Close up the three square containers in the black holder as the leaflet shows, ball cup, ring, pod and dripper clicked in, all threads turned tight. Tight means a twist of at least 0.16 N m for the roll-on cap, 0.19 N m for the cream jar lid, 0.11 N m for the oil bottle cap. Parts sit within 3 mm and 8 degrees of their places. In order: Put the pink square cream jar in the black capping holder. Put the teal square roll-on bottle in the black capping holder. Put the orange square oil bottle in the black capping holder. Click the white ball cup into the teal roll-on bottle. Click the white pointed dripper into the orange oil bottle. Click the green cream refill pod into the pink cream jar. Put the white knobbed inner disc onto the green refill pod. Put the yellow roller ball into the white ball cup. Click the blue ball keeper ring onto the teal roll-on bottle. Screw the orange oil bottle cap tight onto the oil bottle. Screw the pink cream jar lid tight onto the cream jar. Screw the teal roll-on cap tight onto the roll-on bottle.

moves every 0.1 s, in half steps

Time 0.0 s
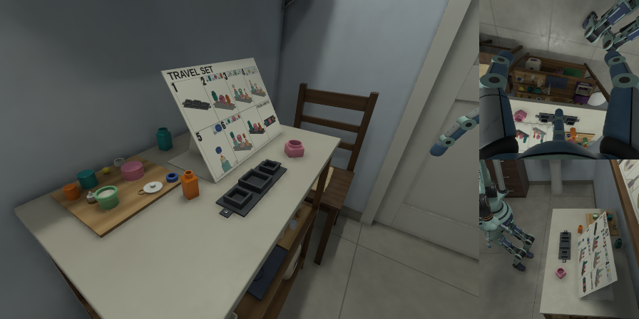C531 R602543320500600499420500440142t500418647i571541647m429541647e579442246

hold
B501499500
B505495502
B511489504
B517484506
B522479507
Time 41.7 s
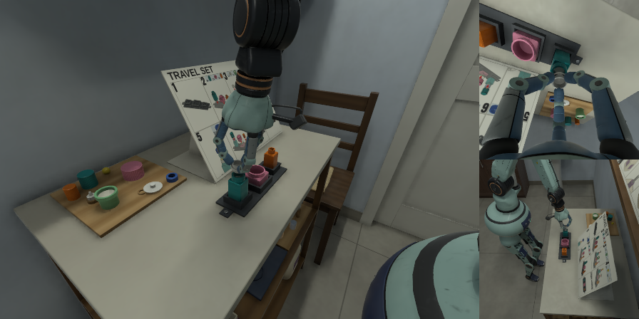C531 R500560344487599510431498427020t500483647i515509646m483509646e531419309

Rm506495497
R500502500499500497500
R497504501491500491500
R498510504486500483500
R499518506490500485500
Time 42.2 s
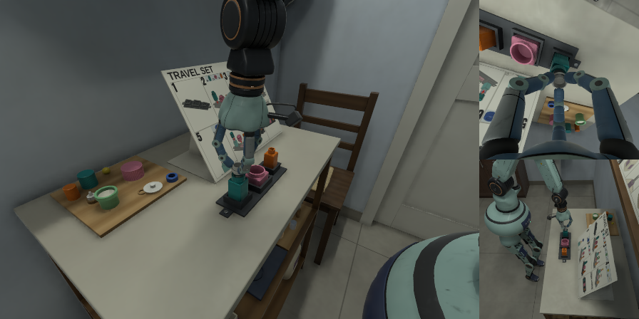C531 R500562345495600503431499427021t500483647i515509646m483510646e529421311

R501524503495500493500
R500516500
R500506500
Rm507494496
Rt500508496i493496497m508493495
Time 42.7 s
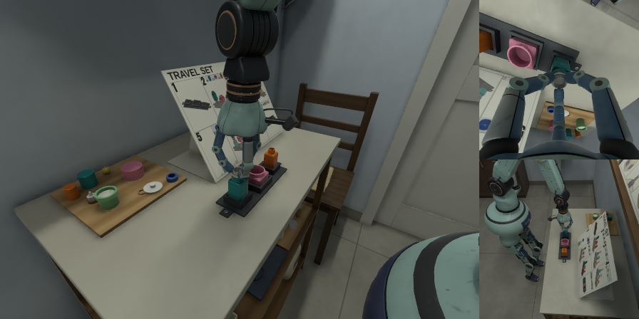C531 R500565345497600502431500427020t500483647i515509646m483509646e526424313

Rt500511494i489493495m513491493
R500506500t500520490i479487488m522486486
R500512500t500526484i471483479m531481477
R500518500t500526484i472483479
R500520500
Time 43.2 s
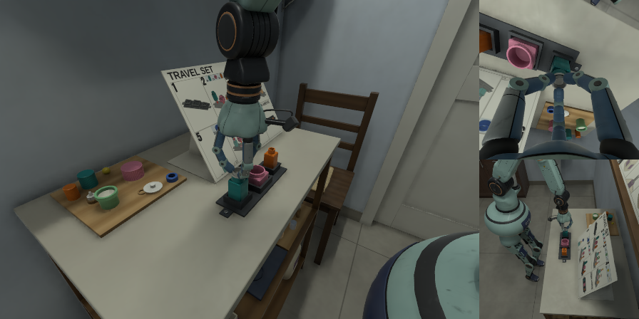C531 R500565345497600502431499427017t500485646i514508645m484509645e526424314

R500520500i471483477m531483477
hold
R500514500
R500506500
R500500500
R500494500
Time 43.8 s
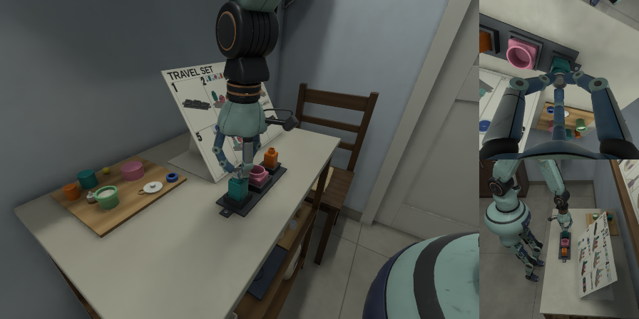C531 R500565345497600501431499427018t500485646i514508645m484509645e526424314

R499494502
Rt500522487i472484479m527483481
R499498502t500525485i469482475m530482478
hold
hold
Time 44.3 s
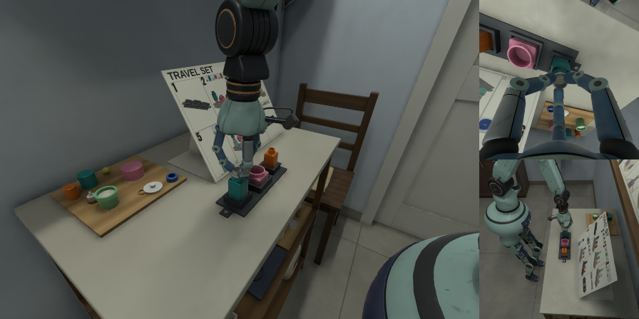C531 R500564345497600502431499427017t500485645i514509646m484509645e526423313

R500504500t500524485
R500508500
R501508503
hold
hold
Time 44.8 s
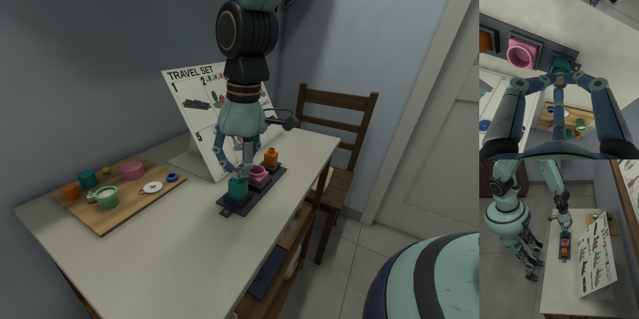C531 R500565345497600501431499427017t500485645i514509646m483508645e526424314

hold
Rt500513494i483490490m517491491
Rt500499500i499500500m501500500
Rt500498500i502501500m498501500
Rt500496499i504502500m497502499
Rt500494500i507504501m496503500
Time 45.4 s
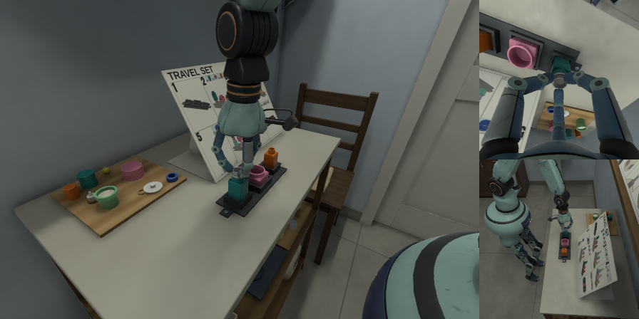C531 R500565345497600502431499427022t500482646i515509645m481510646e526424314

Rt500492501i508505502m495504501
Rt500495501i508504502m498502501
Ri503501501m500500501
hold
Ri499499500
hold
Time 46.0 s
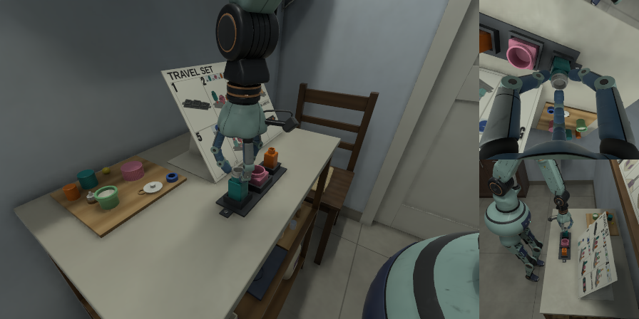C531 R500565345497600502431500427035t500475647i522513647m478512647e526424314

Ri499500500
R498488499
R498468499
R478458499500504500500
R444462499498508499500
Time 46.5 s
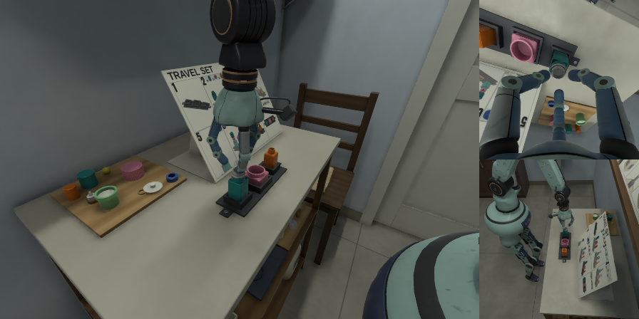C531 R497559345497600502430500429034t500475647i522513647m478512647e528421310

R414478498498510499500
R396500497498512499500
R392516497498512499500
R394522498499512502500
R394522498499512502500
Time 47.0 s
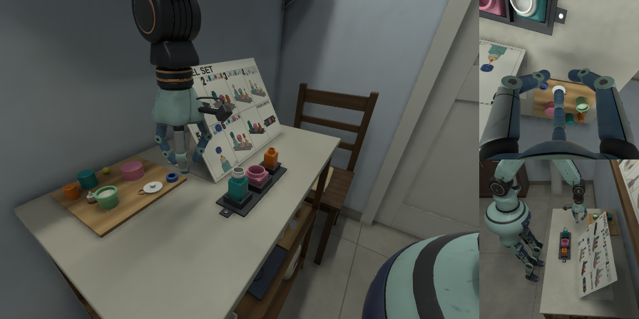C531 R469560344499600501422500437034t500475647i522513647m478512647e515428309

R392522497499514502500
R392522497500514500500
R394522498500512500500
R392522497499512502500
R394520498499512502500
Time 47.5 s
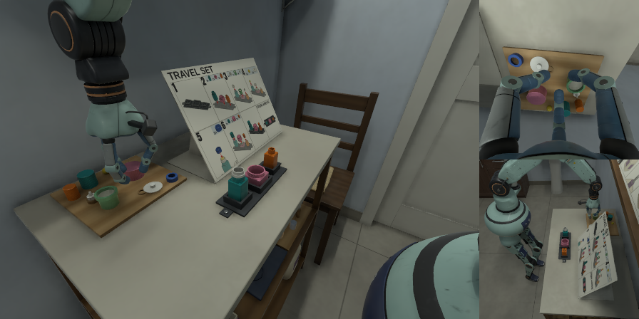C531 R440566343500600501415500447034t500475647i522513647m478512647e498444310

R394520498499512502500
R394522498499514502500
R412524497500512500500
R444526499
R470522500501502503500
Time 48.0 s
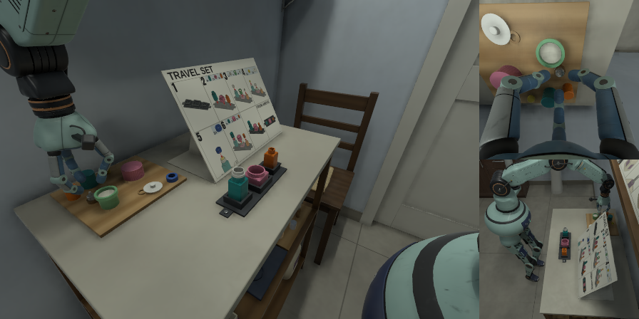C531 R418572342501600500411501455034t500475647i522513647m478512647e486465309

hold
R497502501
hold
R500500500
R502508501
R504522500
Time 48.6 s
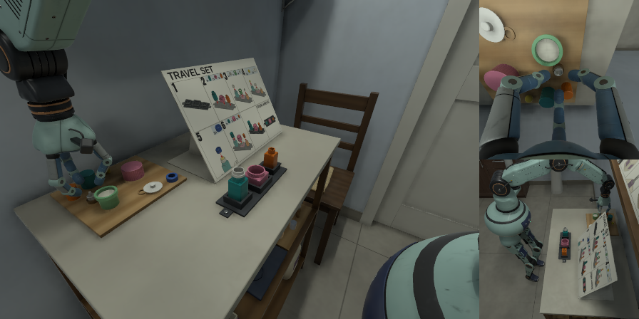C531 R417574342500600500411500455034t500475647i522513647m478512647e485467309

R504534500
R500536500
R500528500
R500514500
hold
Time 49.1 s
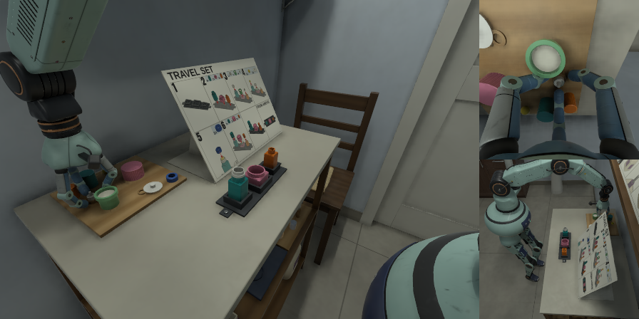C531 R417582342500600500411500455034t500475647i522513647m478512647e484472310

hold
hold
Rt500505500i495497500m505497500
hold
Rt500505500i495497500m505497500
Rt500505500i495497500m505497500
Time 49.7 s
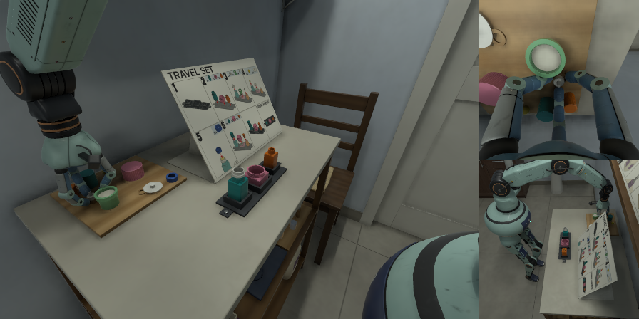C531 R417581342500600500411500455023t500481647i517510647m483509647e484472310

Rt500505500i495497500m505497500
Rt500505500i495497500m505497500
Rt500505500i495497500m505497500
Rt500502499i496498498m504498498
Rt500505497i492495495m508496495
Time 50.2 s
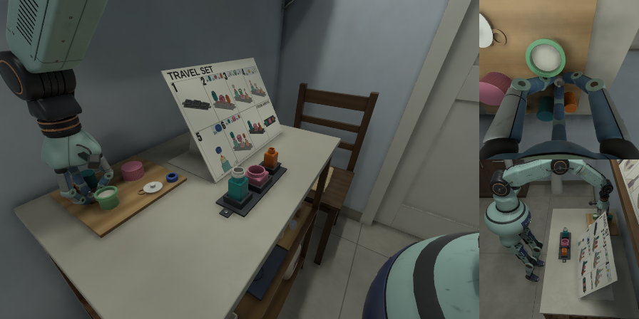C531 R417581342500600500411500455015t500485647i513508648m487507648e484471310

Rt500506496i491494494m509495494
R500490500i491495495
R500468500
R511444501i492496496m508496496
R528424504
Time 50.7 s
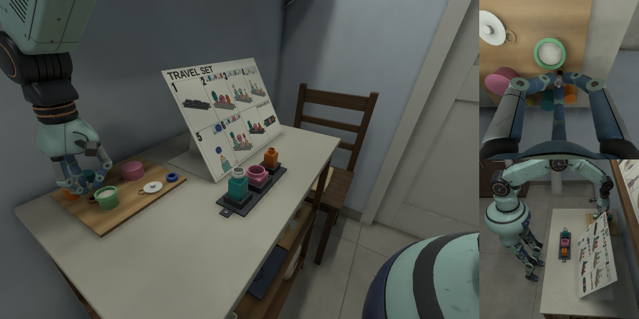C531 R419573342500600501411500455014t500485646i513507647m487507646e485466309

R552424513
R579444519
R598470522
R606486524
R606494524
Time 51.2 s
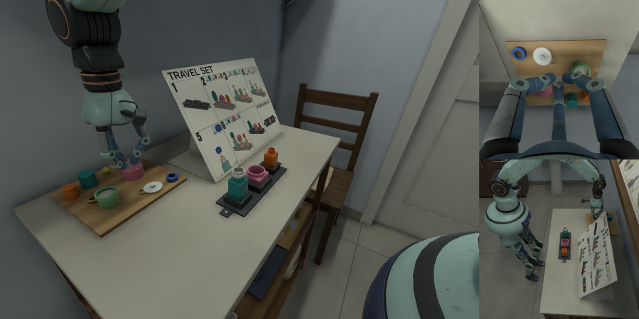C531 R442562348499600500411499455014t500485646i513507647m487507646e498445311

R606496524
R606494524
R604494523
R606494524
R606494524
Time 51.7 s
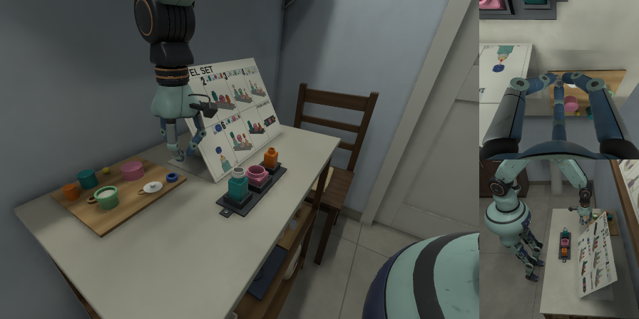C531 R471560355499600500411499455014t500485646i513507647m487507646e513433315

R605494526
R603496529
R602496534
R598494538
R599494544
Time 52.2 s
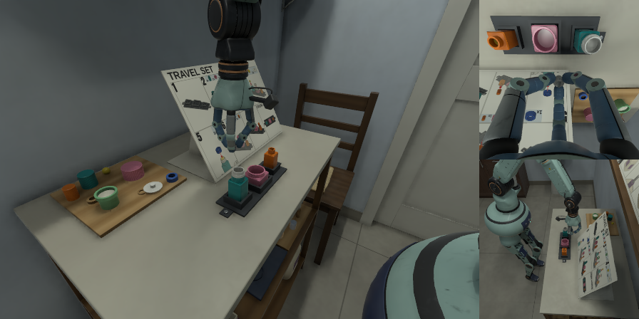C531 R496559363499600500411499455014t500485646i513507647m487507646e527427319

R595494551
R594496554
R589498554
R574508543
R545524527
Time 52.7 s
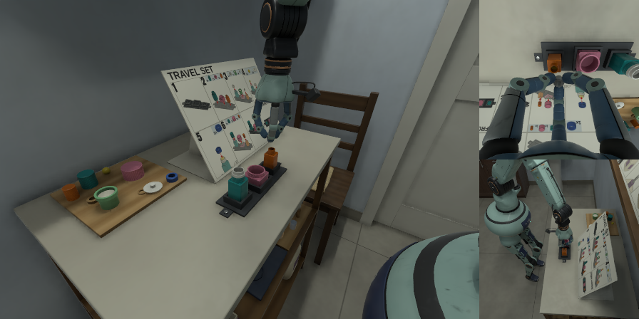C531 R520559377499600500411499455014t500485646i513507647m487507646e539427326

R517528511
R504516502
R500504500501500498500
hold
hold
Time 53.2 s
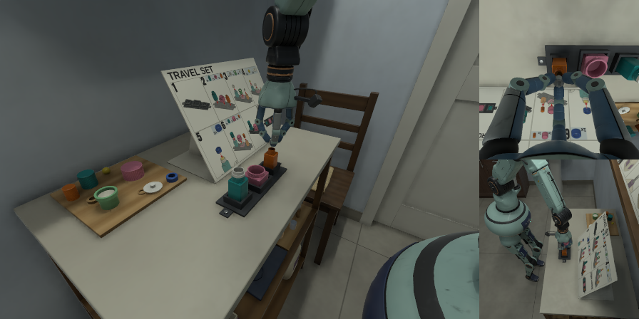C531 R522563378500600500411500455014t500485646i513507647m487507646e539430329

R498508499
R498518499
R498524499
R500522500
R500512500i491496495m507495496
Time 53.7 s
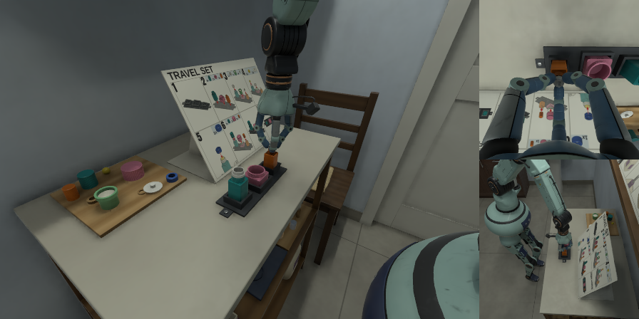C531 R522567378500600500411500455014t500485646i512507647m487507646e538432331

hold
hold
R500506500t500512494i485491491m516491491
R500512500t500521488i475485481m526485481
R500516500t500525484i470482475m532483475
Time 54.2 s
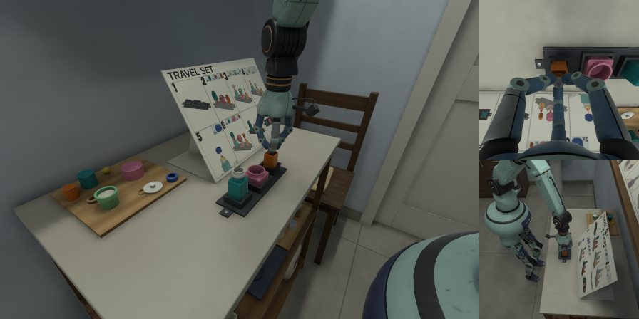C531 R522568378500600500411500455012t500486645i511507645m487506646e538433332

R500518500
hold
Ri470482476m532484475
R500508500
R500500500
R500494500
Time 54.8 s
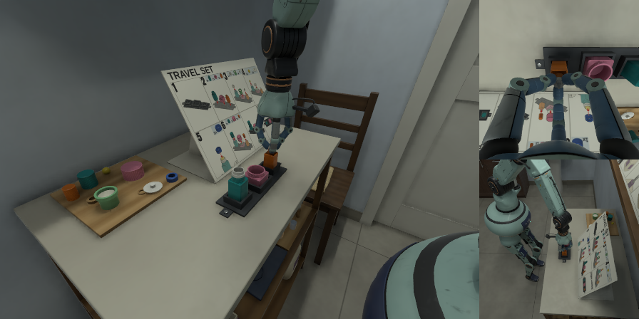C531 R522568378500600500411500455011t500487645i511507645m487506645e538433332

R500490500
R500490500
hold
hold
hold
R500506500
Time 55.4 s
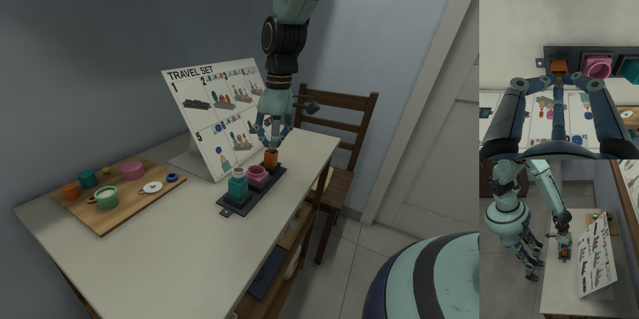C531 R522567378500600500411500455011t500487645i511507645m487506646e538432331

R500512500
hold
R500502500
hold
hold
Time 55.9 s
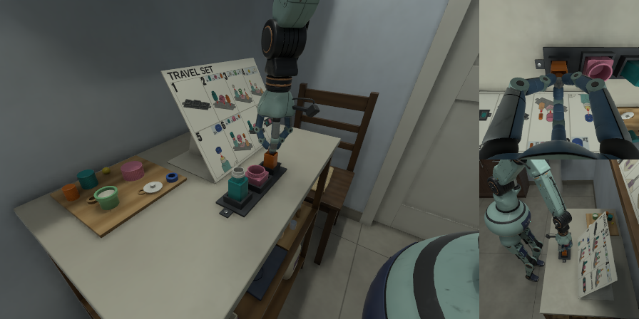C531 R522568378500600500411500455011t500487645i511507645m487506645e538433332

R500502500t500513494i483490490m518491490
Rt500499500i499500500m501500500
Rt500498500i502501500m498501500
Rt500497500i503502500m497502500
Rt500490500i510506500m491506500
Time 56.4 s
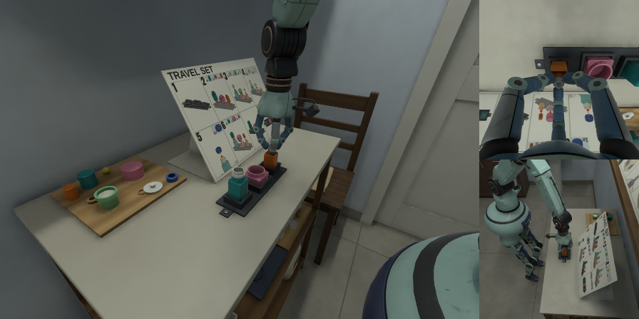C531 R522568378500600500411500455017t500483645i513508646m485507646e538433332

Rt500478500i519511500m482512500
Rt500483500i515508500m485510500
Rt500491500i509505500m491506500
Rt500499501
hold
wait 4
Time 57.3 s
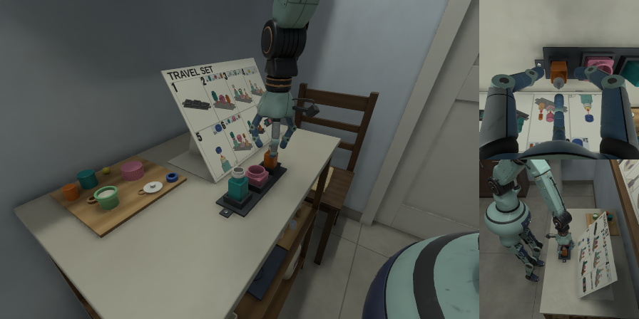C531 R522568378500600500411500455055t500465647i530518646m469518646e538433332

R500488500
R500468500
R487452491
R464442473
R441454458
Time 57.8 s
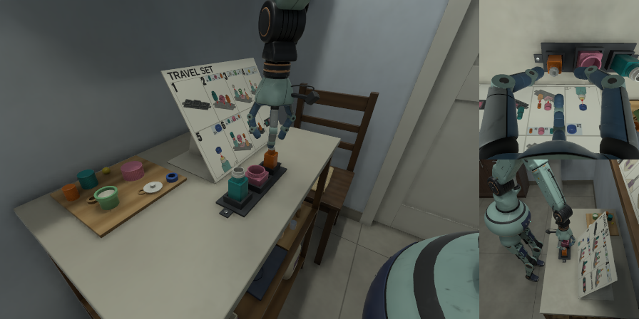C531 R520561377500600500411500455055t500465647i530518646m469518646e538427325

R422484448
R413508443
R408514442
R408514440
R410512439
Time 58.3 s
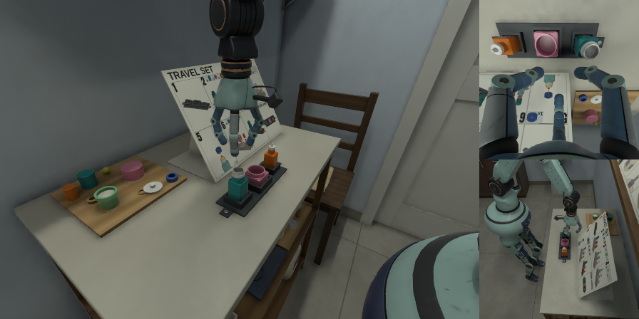C531 R496559360501600500411501455055t500465647i530518646m469518646e526426317

R410512439
R409514438
R407514442
R406514446
R404512454
